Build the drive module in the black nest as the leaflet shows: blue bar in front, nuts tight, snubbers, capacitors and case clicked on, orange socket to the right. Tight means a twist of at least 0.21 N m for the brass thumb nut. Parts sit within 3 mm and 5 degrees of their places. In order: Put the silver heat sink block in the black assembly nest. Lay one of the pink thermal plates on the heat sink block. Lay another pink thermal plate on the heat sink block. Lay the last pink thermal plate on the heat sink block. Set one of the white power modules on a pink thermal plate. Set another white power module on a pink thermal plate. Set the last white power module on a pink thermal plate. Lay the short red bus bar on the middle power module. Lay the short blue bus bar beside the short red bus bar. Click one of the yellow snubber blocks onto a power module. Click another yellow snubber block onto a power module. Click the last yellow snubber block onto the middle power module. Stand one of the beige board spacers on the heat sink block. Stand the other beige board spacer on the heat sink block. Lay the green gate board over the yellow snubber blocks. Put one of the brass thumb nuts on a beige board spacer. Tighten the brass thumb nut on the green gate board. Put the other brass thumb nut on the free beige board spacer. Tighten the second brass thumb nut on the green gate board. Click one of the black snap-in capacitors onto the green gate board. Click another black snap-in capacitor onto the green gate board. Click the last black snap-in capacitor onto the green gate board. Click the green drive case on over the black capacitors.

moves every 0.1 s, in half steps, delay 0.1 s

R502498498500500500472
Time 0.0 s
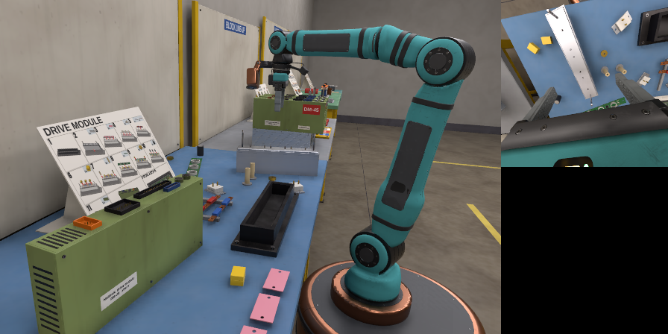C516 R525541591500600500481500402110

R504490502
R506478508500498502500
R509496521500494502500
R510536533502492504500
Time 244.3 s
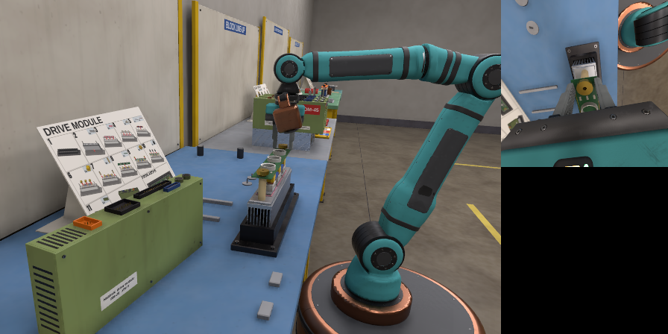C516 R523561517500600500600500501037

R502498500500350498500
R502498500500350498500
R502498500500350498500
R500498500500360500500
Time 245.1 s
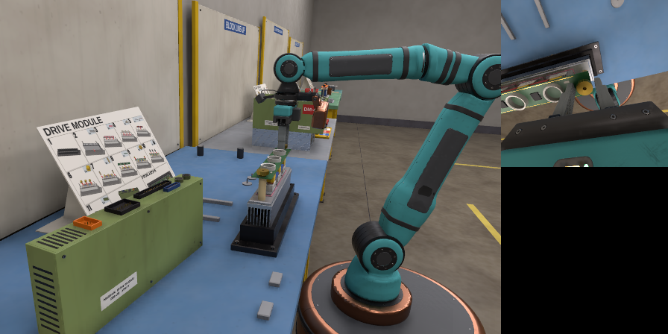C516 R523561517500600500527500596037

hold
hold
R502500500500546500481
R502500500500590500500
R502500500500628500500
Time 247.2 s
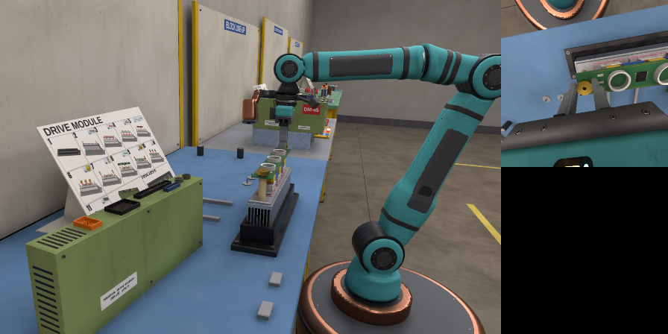C516 R524561517500600500462500408027

R502500500500594500500
R502500500500574500500
R502500500500566500500
R502500500500564500500
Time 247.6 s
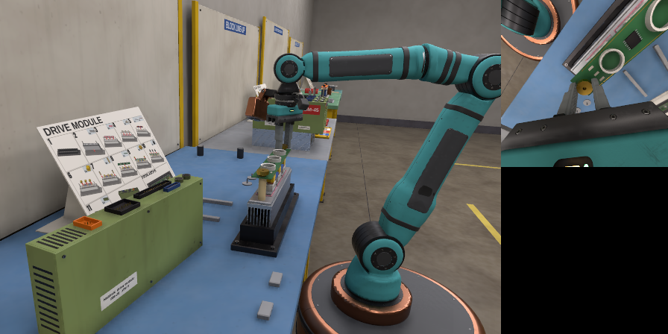C516 R524561517500600500420500440027

R502500500500562500500
R502500500500562500500
R502500500500560500500
R502500500500550500500
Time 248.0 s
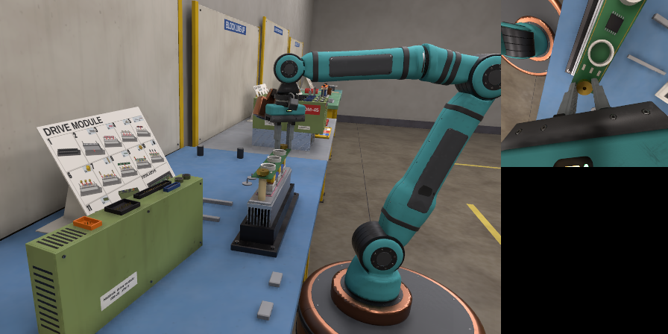C516 R524561517500600500404500472027

R502500500500538500500
R502500500500528500500
R502498500500500500500
hold
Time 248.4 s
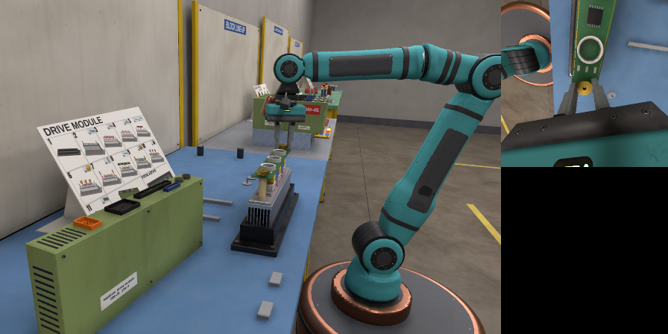C516 R524561517500600500400500493027

hold
hold
hold
R502498500500502500500
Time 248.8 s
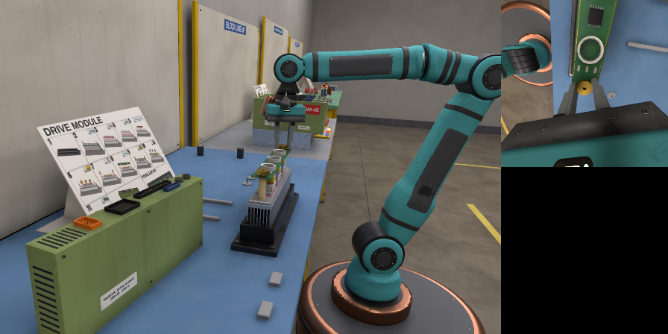C516 R524561517500600500401500488027

R502498500500522500500
R502498500500542500500
R502498500500542500500
hold
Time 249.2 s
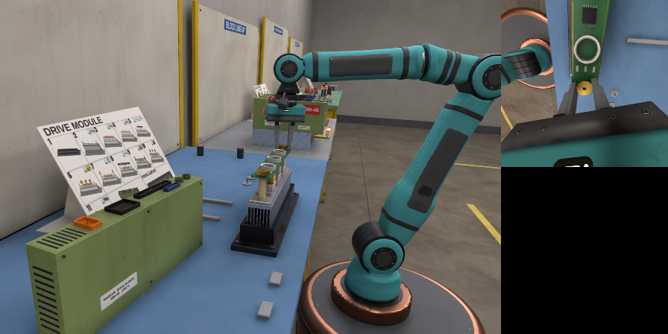C516 R524561517500600500400500504027

hold
hold
hold
R502498500500504500514
R502498500500504500511
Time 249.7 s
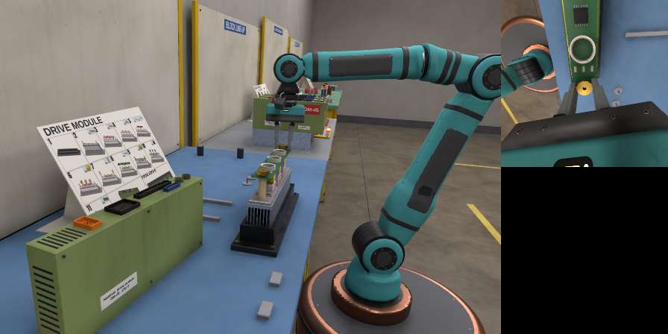C516 R524561517500600500400500507027

hold
hold
R502496500
R502484500
